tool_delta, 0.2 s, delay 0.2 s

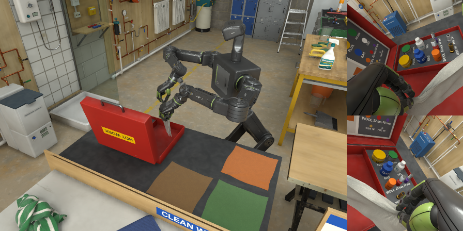R -53 798 1345, 2 100 -6, -98 1 -18, 0, tips 16 43 122, 24 53 125, 6 53 123, -10 43 56, -22 41 51. L -32 797 1156, 0 100 9, 100 0 -1, 0, tips 16 -39 124, 25 -51 125, 5 -52 124, -10 -43 56, -22 -42 51. Base. Camera 996, 0 56 83, 100 -1 0

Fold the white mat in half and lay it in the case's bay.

R513509504498500517500t501515494i497489495m500495498r500500500l501499501 L483463501498500517500t502480492i496511495m500509495r499500500l500500500 B500500500
